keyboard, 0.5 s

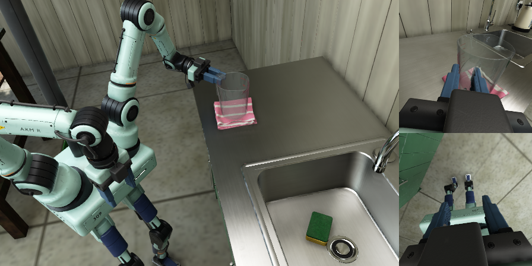R -276 641 498, 0 100 0, -59 0 -81, 59. L 1 700 1050, 84 17 -51, -53 7 -85, 24. Camera 1733, -8 68 73, 99 12 0

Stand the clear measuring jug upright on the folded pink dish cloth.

L> f3 x9
